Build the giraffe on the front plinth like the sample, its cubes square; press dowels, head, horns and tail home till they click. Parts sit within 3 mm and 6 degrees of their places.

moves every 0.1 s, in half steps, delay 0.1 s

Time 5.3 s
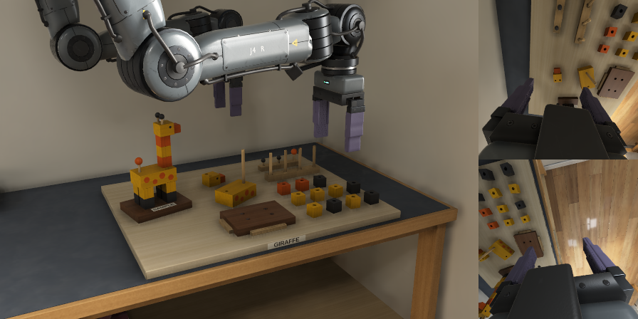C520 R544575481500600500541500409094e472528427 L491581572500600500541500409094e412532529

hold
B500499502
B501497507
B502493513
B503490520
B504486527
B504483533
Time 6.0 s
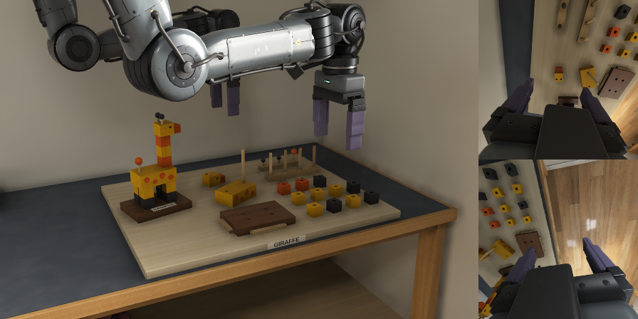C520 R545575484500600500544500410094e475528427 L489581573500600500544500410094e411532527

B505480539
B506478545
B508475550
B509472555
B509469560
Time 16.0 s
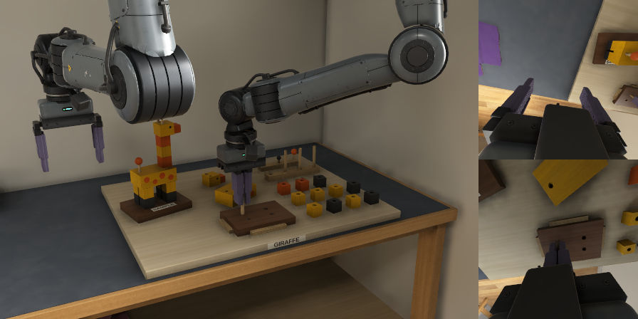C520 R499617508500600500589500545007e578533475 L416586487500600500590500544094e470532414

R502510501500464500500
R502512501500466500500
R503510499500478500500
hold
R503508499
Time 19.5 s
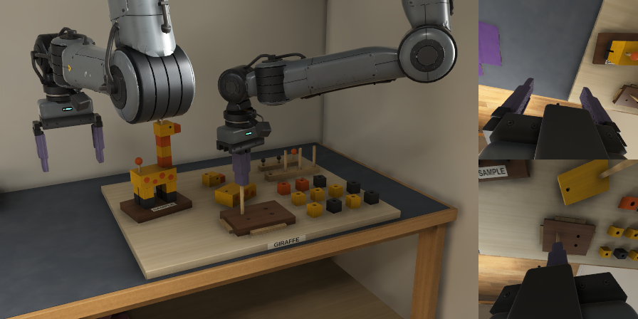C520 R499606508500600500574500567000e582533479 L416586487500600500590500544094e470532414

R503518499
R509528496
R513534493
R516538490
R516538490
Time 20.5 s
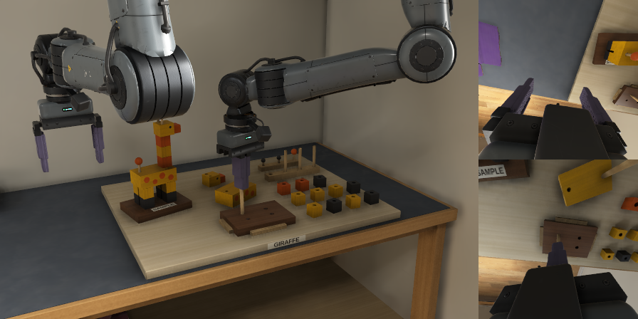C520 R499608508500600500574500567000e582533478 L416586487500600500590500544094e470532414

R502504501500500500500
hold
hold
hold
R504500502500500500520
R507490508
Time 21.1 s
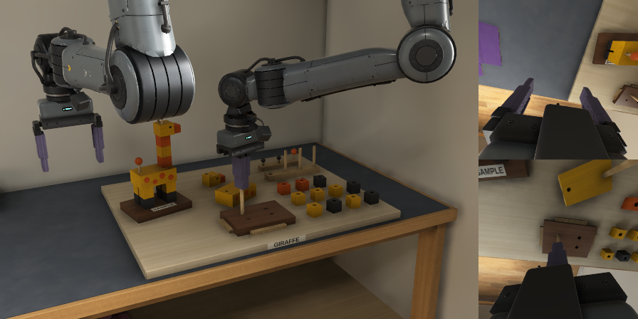C520 R499608508500600500574500567000e582533478 L416585487500600500590500544094e470532414

R510482519500502500500
R517482545500506500500
R530490569500508500500
R539494585500512500500
R544498594500514500500
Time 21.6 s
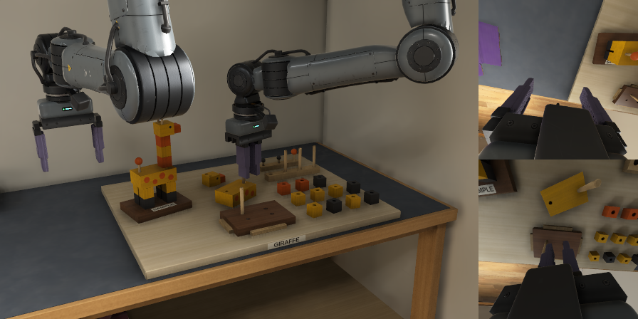C520 R504604520500600500577500564020e582533477 L416585487500600500590500544094e470532414

R543500599501514498500
R543500599501514498500
R543500599500516500500
R544500597500516500500
R543500599501516498500
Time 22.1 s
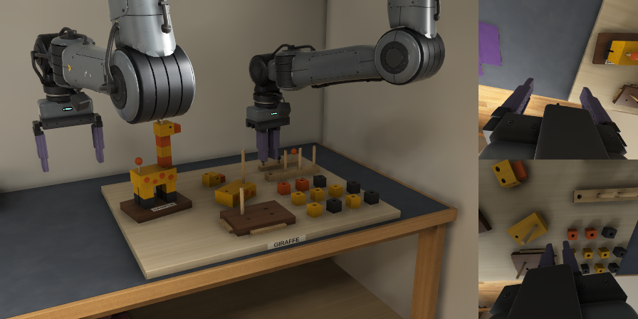C520 R516604547500600499586501552020e575534478 L416586487500600500590500544094e470532414

R543500599503514499500
R541500591502512501500
R537502580500510500500
R525502560500508500500
R517500538
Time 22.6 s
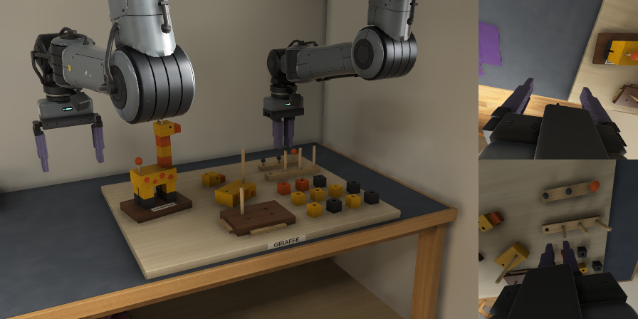C520 R527605570500600499591501542020e567534490 L416586487500600500590500544094e470532414

R508500515
hold
hold
hold
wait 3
R500518500
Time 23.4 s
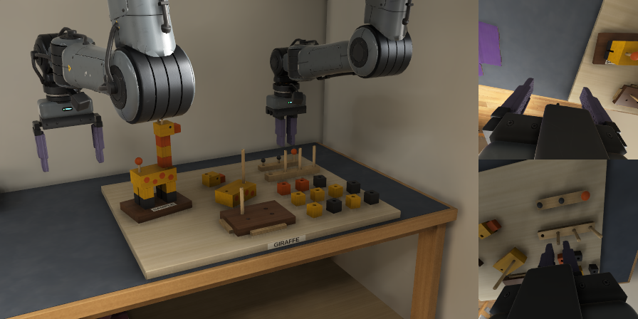C520 R529604575500600500591500541020e566534493 L416586487500600500590500544094e470532414

R500540500
R500556500
R500562500501502498493
R500550500
R500532500500500500500
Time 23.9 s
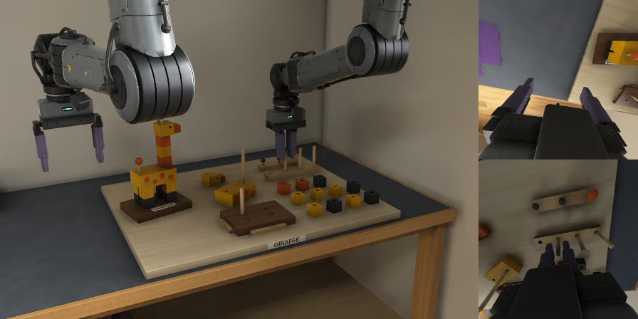C520 R529616575500600500592500540020e565533496 L416586487500600500590500544094e470532414

R501516498
hold
R500500500
R500500500500500500487
hold
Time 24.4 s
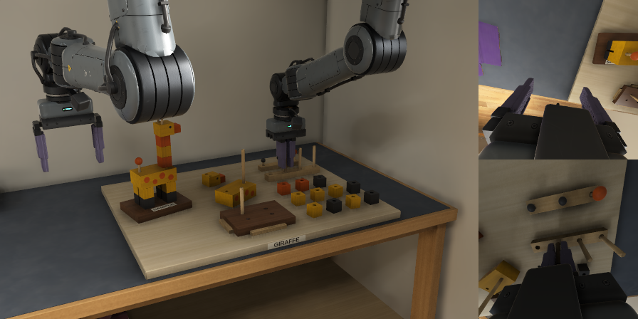C520 R529620575500600500592500540013e564533498 L416586487500600500590500544094e470532414

R500500500
hold
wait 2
R500482500
R502466496
R509468478
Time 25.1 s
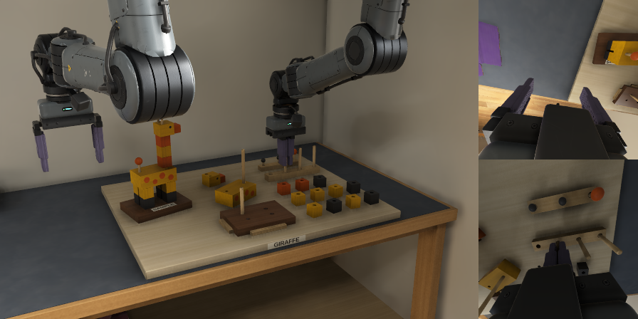C520 R529617575500600500592500540007e564533497 L416586487500600500590500544094e470532414

R518478453
R520480427
R518476408
R512478398
R504480396
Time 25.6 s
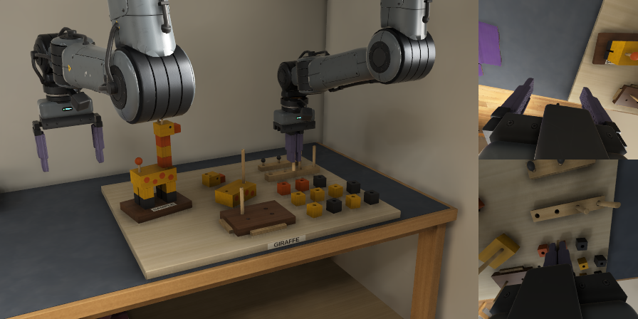C520 R533610557500600500592500540007e572534481 L416586487500600500590500544094e470532414

R494484398
R488488397
R476490398
R468494400
R456500407
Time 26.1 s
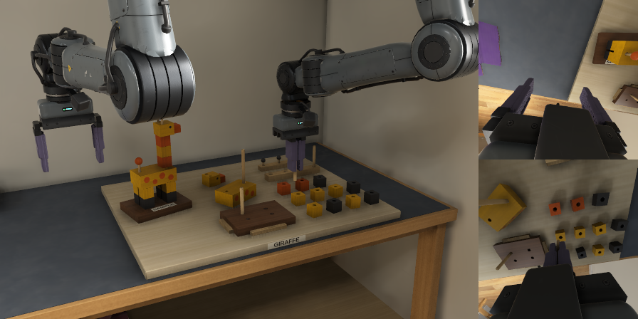C520 R530606529500600500592500540007e586530463 L416586487500600500590500544094e470532414

R445506411
R434510419499498502500
R428514429
R424520443
R425520457500500500500
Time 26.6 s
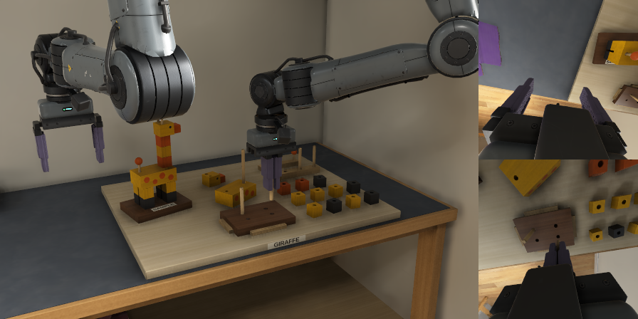C520 R515608508500600500591500541007e593530469 L416586487500600500590500544094e470532414

R443516475
R466510487
R485506494
R495502497
hold
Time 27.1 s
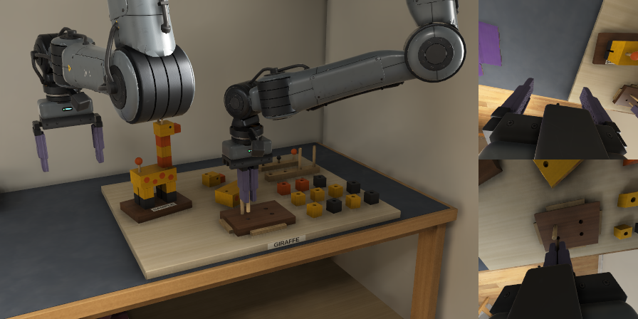C520 R502612501500600500591500541007e584532474 L416586487500600500590500544094e470532414

hold
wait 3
R502514501500512500500
R503526499500518500500
R501524498500500500500
R500514500500476500500
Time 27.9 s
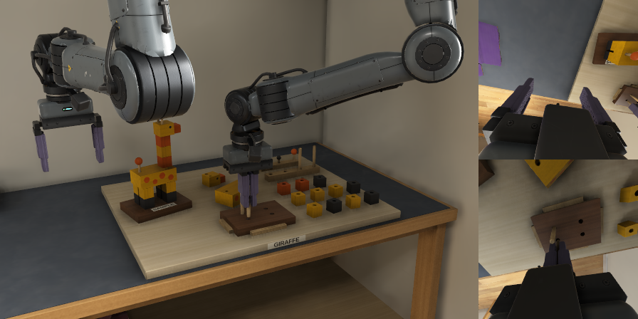C520 R502616501500600500594500534007e582532472 L416586487500600500590500544094e470532414

R501508503500464500500
R502508501500462500500
R502510501500462500500
R504512502500466500500
R504512502500480500500
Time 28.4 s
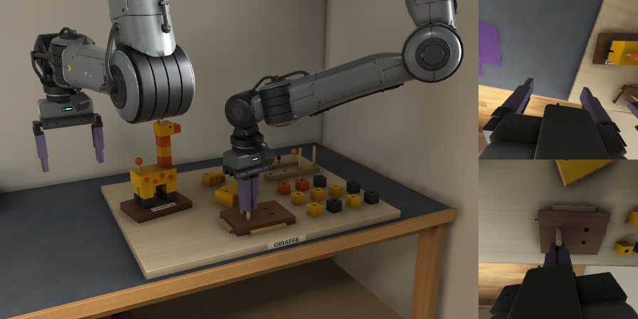C520 R502617501500600499578500562007e583533475 L416586487500600500590500544094e470532414

hold
R503508499503498499500
hold
R502506501500500500500
hold
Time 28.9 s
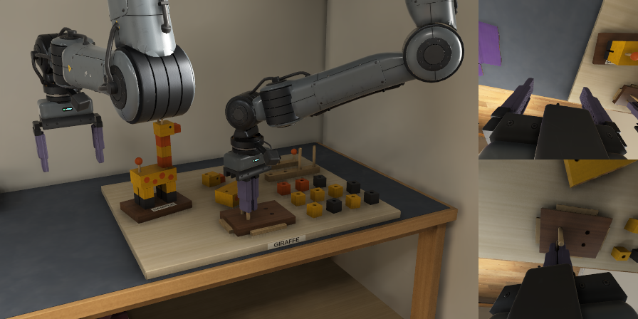C520 R502618501500600500574500567007e584533476 L416586487500600500590500544094e470532414

hold
R502504501
R501500503500500500513
hold
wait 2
R498498499
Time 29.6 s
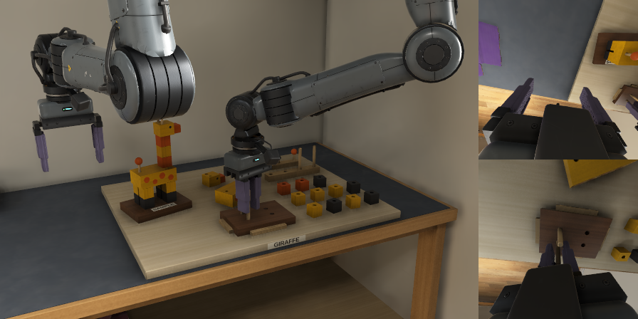C520 R502618501500600500574501567019e584533475 L416586487500600500590500544094e470532414

R500484500
R500468500
R500454500
R498448499
R500458500
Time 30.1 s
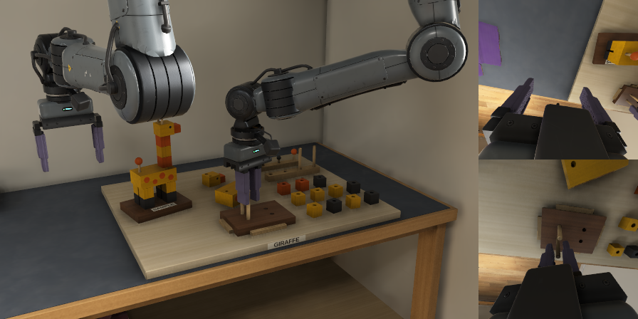C520 R502611501500600500574500567020e586532476 L416586487500600500590500544094e470532414

R501474503
R500488500
hold
hold
R500500500500500500480
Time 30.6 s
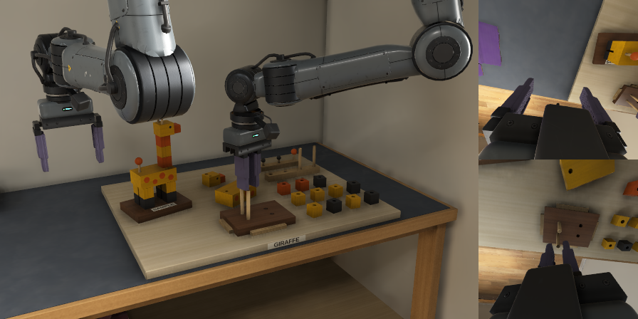C520 R502605501500600500574500567020e588532477 L416586487500600500590500544094e470532414

hold
hold
hold
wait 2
R500502500
R500506500
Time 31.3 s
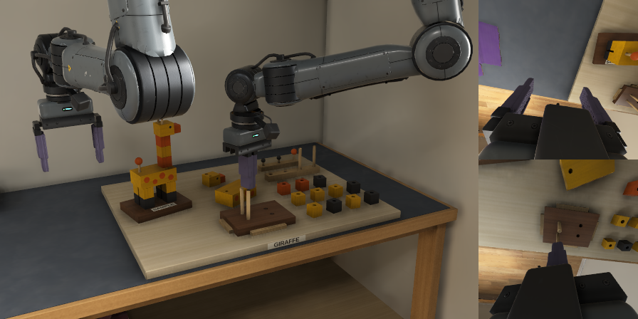C520 R502605501500600500574500567000e588532477 L416586487500600500590500544094e470532414

R499510502
R500512500
R500512500
R504518497
R507528495
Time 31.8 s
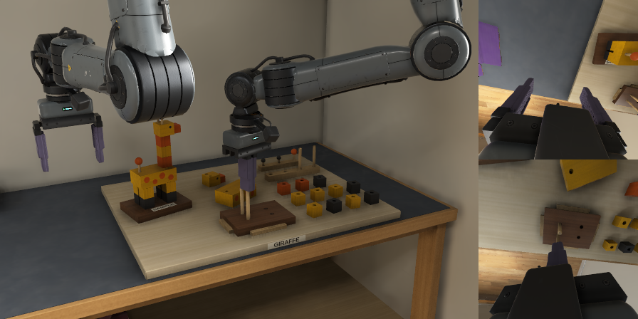C520 R502606502499600500574501567000e587532477 L416585487500600500590500544094e470532414

R513534493
R515538492
R517538493500500496500
R513532496
R508518497
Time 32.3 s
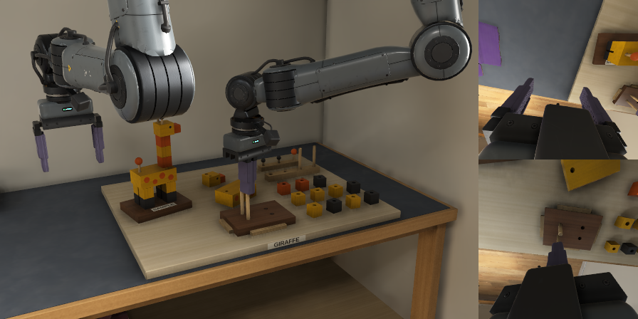C520 R502608501498600500574501567000e587532476 L416586487500600500590500544094e470532414

R504506500
R502504501
hold
hold
hold
R504490505500502500520
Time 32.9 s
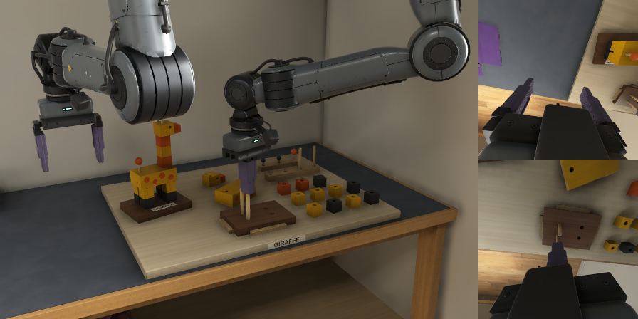C520 R502608502500600500574500567000e587532477 L416585487500600500590500544094e470532414

R510476516
R521474542500504500500
R531482570500508500500
R541490586500510500500
R545496595500510500500
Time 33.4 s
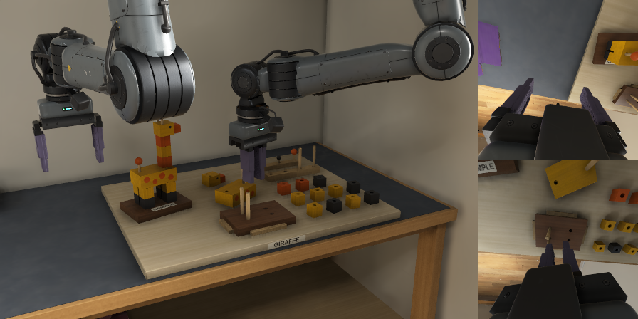C520 R505604508500600500576500565020e588532475 L416585487500600500590500544094e470532414

R548498599500512500500
R547500601501512498500
R548504599501514498500
R547504601502514501500
R548504599500512500500
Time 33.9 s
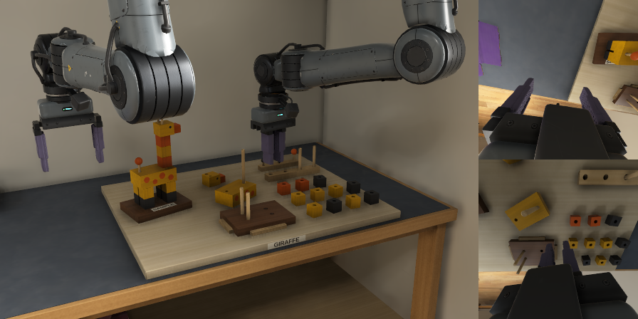C520 R519603538500600500583500555020e580533472 L416585487500600500590500544094e470532414

R547504601501512498500
R547504601501514498500
R546504598501512498500
R544504593502510501500
R540502584502510501500
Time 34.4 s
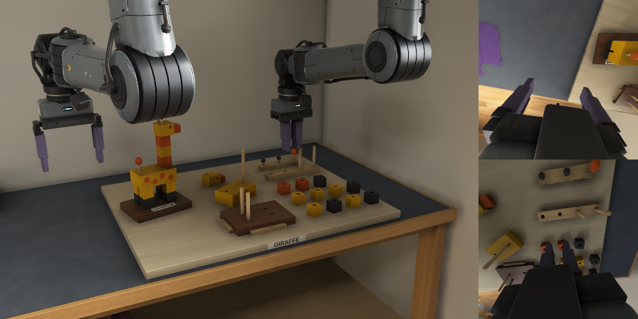C520 R532604565500600499589500545020e570534484 L416585487500600500590500544094e470532414

R530502560
R518500539501504498500
R508502515
R502500505
R500500500
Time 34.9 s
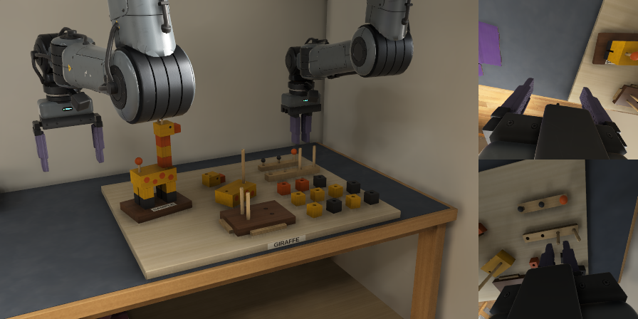C520 R539605579500600500592500540020e566534494 L416586487500600500590500544094e470532414

hold
hold
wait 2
R500518500
R500540500
R500556500
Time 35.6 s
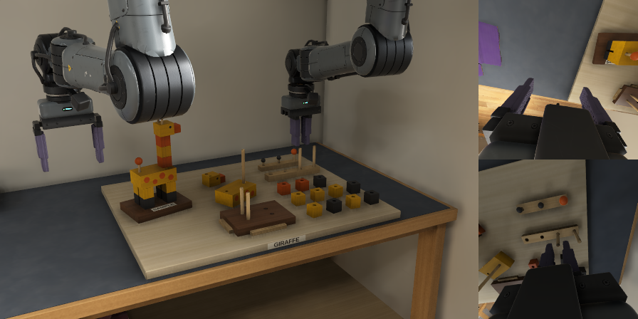C520 R539607579500600500592500540020e567534495 L416586487500600500590500544094e470532414

R500562500500498500493
R500550500
R500532500
R500514500
R500504500
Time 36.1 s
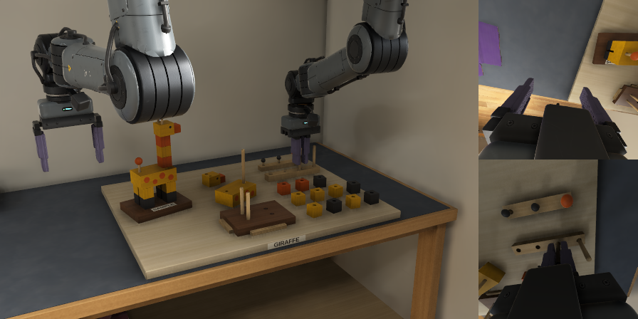C520 R539620579500600500591500541013e565533499 L416586487500600500590500544094e470532414

hold
R500500500500500500487
hold
hold
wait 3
R500482500
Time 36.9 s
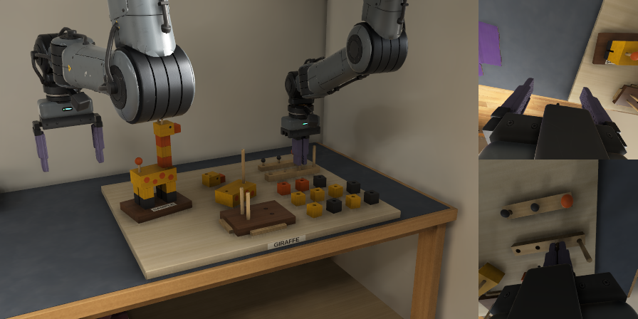C520 R539620579500600500591500541007e565533499 L416586487500600500590500544094e470532414

R498464495
R490464472
R478472446
R467478420
R461482406
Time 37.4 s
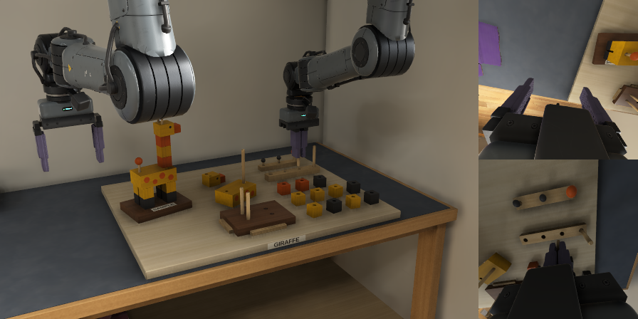C520 R537613573500600500591500541007e567534491 L416586487500600500590500544094e470532414

R458486397
R458490397
R458494397
R458498397
R458504397
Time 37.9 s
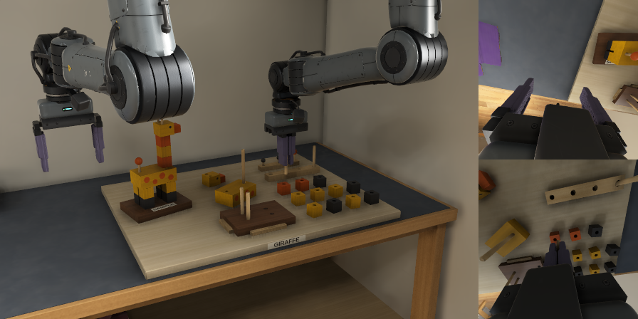C520 R526609546500600500591500541007e576533474 L416586487500600500590500544094e470532414

R457508399
R459510405
R464512414
R474512437
R483510462
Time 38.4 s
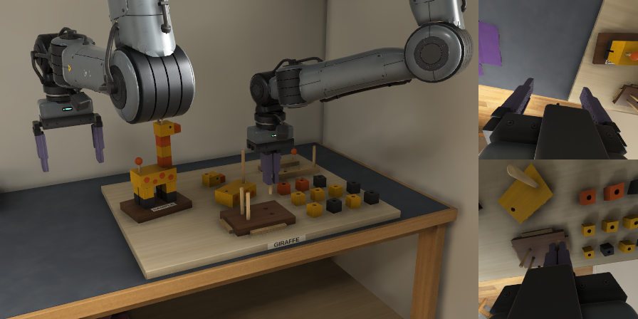C520 R516611522500600500591500541007e585532469 L416586487500600500590500544094e470532414

R493504483
hold
hold
hold
hold
hold
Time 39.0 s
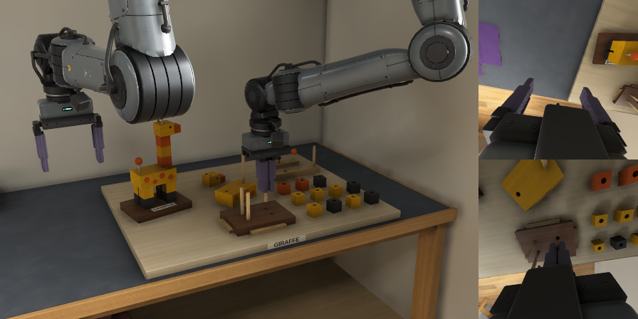C520 R513612514500600500591500541007e585531469 L416586487500600500590500544094e470532414

hold
R500514500500512500500
R498526499500518500500
R499524497500498500500
R500516500502476501500
R502508501502466501500
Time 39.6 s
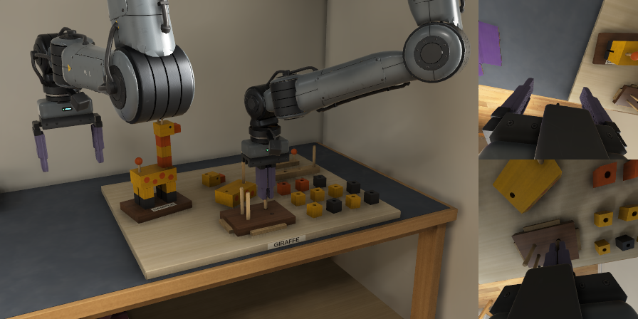C520 R512617514500600500592500539007e583532468 L416586487500600500590500544094e470532414

R500506500500464500500
R502508501500462500500
R502510501500464500500
R503508499500478500500
hold
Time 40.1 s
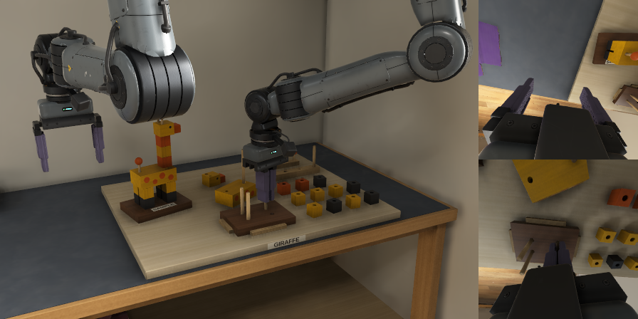C520 R512618514500600500575500567007e585532471 L416586487500600500590500544094e470532414

hold
R500502500
R499500502500500500513
hold
hold
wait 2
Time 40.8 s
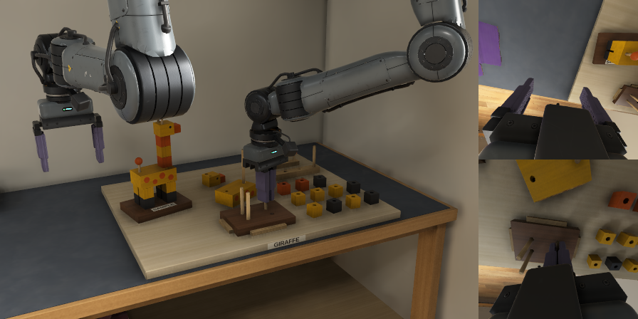C520 R512618514500600500574500568011e586532471 L416586487500600500590500544094e470532414

hold
R500498500
R500484500
R500468500
R501454498
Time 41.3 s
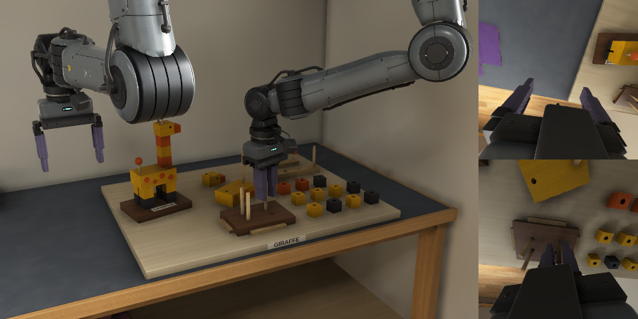C520 R512616514500600500574500568020e586532471 L416586487500600500590500544094e470532414

R501448498
R500458500
R499474502
R499488502
hold
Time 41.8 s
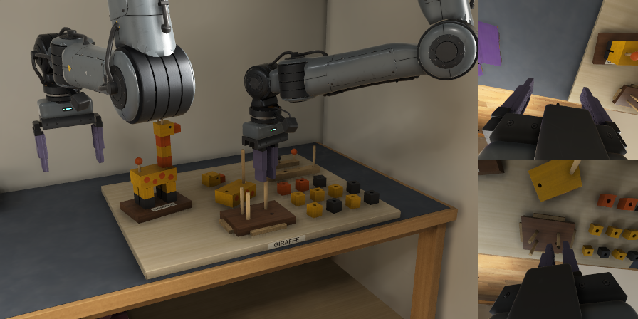C520 R512605514500600500574500568020e590531471 L416586487500600500590500544094e470532414

hold
R500500500500500500480
hold
hold
hold
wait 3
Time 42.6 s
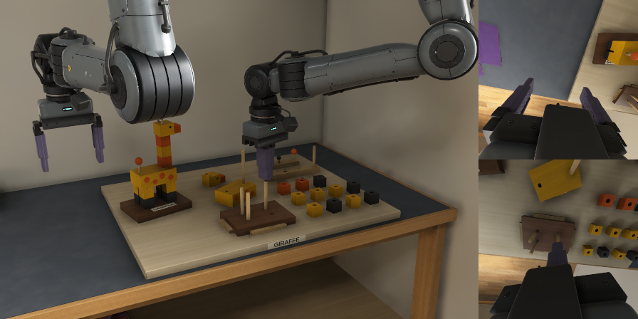C520 R512605514500600500574500568000e590531472 L416586487500600500590500544094e470532414

R500504500
R500510500
R500512500
R500512500
R503518499
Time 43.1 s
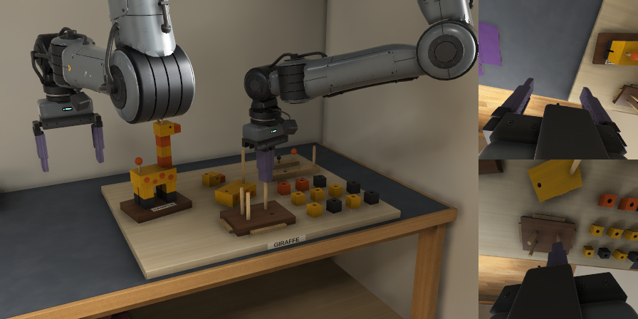C520 R512606514500600500574500568000e589531471 L416585487500600500590500544094e470532414

R506526497
R508530493
R509530491
R510530489
R508528488
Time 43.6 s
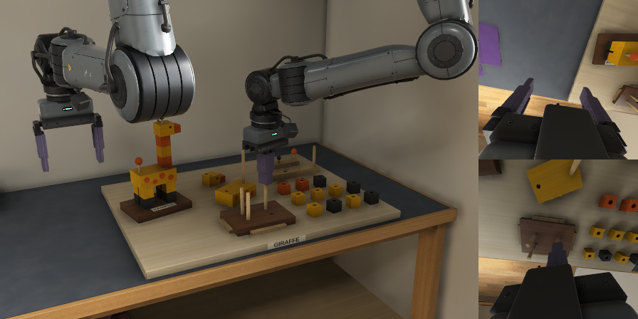C520 R512608515499600501574501567000e589531471 L416586487500600500590500544094e470532414

R504516493
R502504496
R499502497
hold
hold
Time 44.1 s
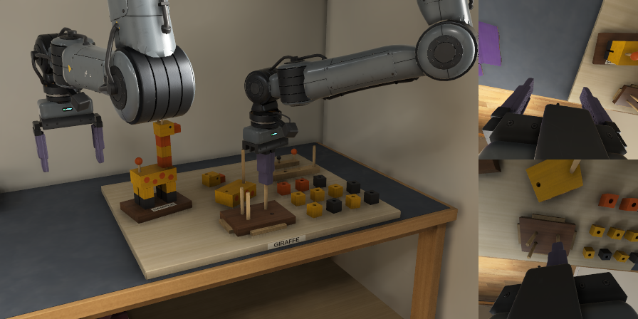C520 R512608514500600500574500568000e589531471 L416586487500600500590500544094e470532414

hold
R503492506500502500520
R510482516
R521482538500504500500
R532490559500508500500
R539496577498510499500
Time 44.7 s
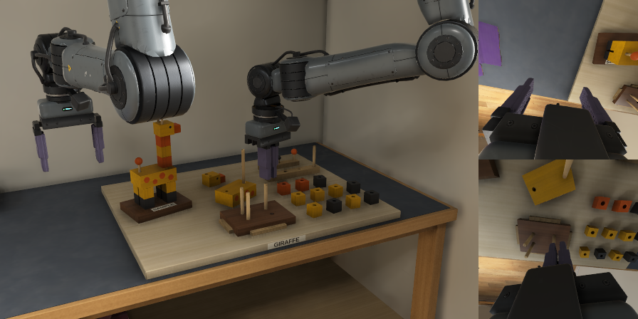C520 R515605519500600500575500566015e589531470 L416585487500600500590500544094e470532414

R545498586498510499500
R548498590500512500500
R548498590503514499500
R548498590503514499500
R548500590501514498500
